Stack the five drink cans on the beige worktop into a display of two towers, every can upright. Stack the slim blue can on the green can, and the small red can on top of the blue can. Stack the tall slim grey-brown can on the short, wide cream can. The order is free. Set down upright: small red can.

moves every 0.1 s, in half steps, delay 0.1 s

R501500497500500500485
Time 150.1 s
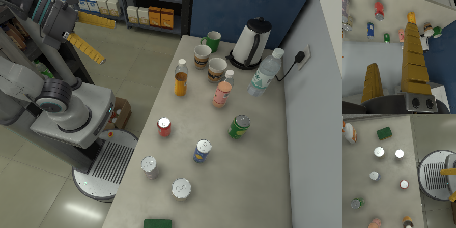C558 R451584359569571508479509597101e346559345

R504504494496498502500
R507510486492496501500
R515524474482492503500
R520538459469486504500
R529552444458476509500
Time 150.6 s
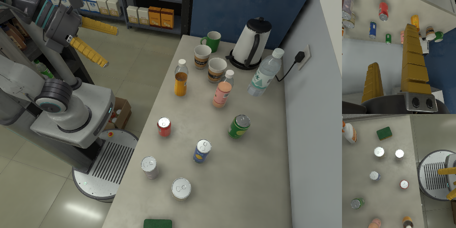C558 R454589354567574503472522594091e348558349

R535562435451468512500
R539568429448464516500
R537570423450460519500
R535570420450456521500
R535568418453454522500
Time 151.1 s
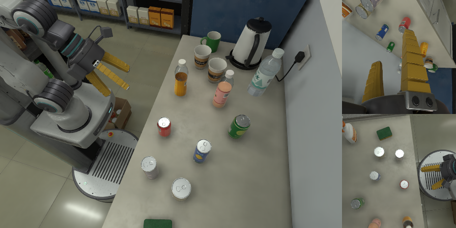C558 R463607337557581489438551560086e364551356

R534564416456454525500
R532562412459452526500
R529560409462450527500
R526558408466448527500
R524556407469446529500
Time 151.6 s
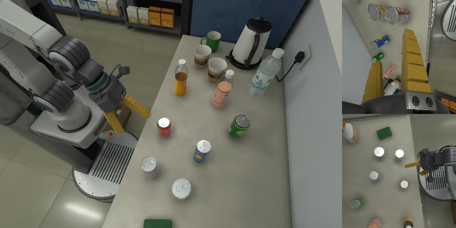C558 R472623316543588482411545506086e388547351

R523556406471444528500
R519550412476448525500
R514544425481454521500
R507534445487464516500
R505524465491476510500
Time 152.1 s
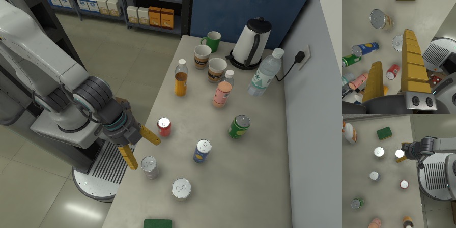C558 R477636297531593480412521458086e407550340

R503514481495486504500
hold
hold
hold
R499500498
hold
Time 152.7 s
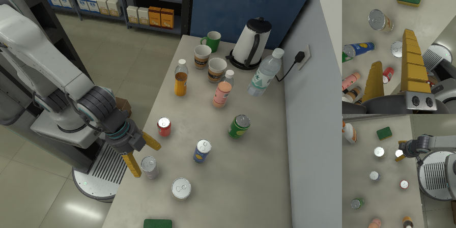C558 R477638294531593480414518452086e409550338

R499502498
R501510497
R503524497
R507544495
R509560492
R509570492
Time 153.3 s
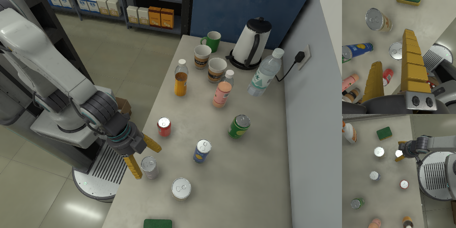C558 R478645294531593480414518452086e414552335

R511568491500500500500
R510558493
R508546494500500500460
R505532496500500500460
R501518497500500500460
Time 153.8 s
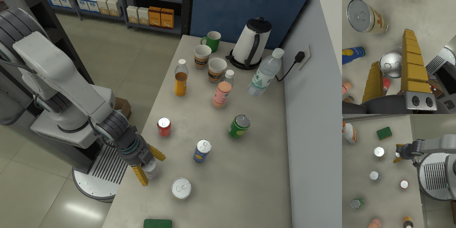C558 R480660292530593480414518452086e423557329

R500506500500500500460
R500502500500500500460
R500502500500500500460
R499502498500500500490
R500500500500500500490
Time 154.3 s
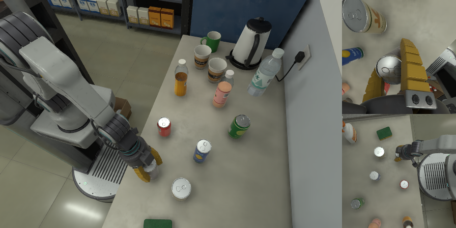C558 R480662292531593480414518452054e423557329

R502500499500500500490
R502500499500500500490
hold
hold
hold
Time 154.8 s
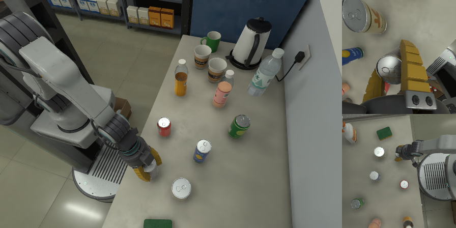C558 R480662292530593480414518452054e423557329

hold
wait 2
R502494499
R502486499
R502470499
R502456499
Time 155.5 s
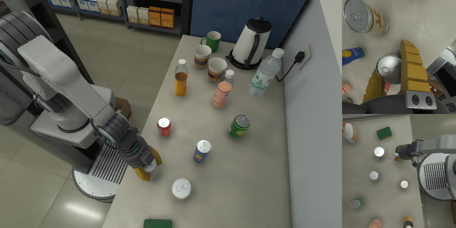C558 R481659292530593480414518452054e422556330

R508438494
R515426489
R526418480
R538416473
R552424463500498500500
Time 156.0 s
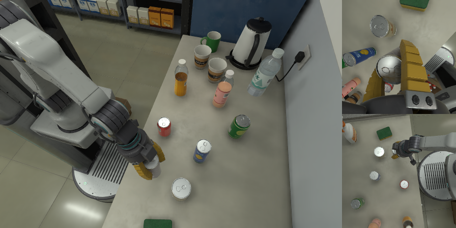C558 R486639288530593480414518452054e418554332

R564438456
R571460452500498500500
R572478454
R562494463497498499500
R549502473
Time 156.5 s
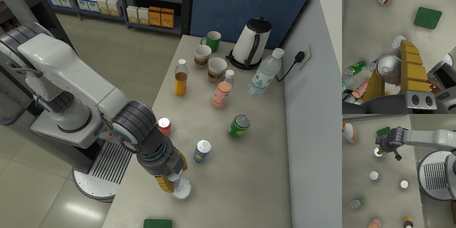C558 R504630277529594481415517451054e431563324

R532506482499498498500
R518508490
hold
hold
hold
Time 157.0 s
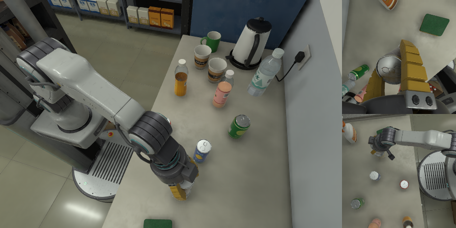C558 R509632274530593481415517450054e435566322

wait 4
R496498500
hold
hold
hold
R500504500
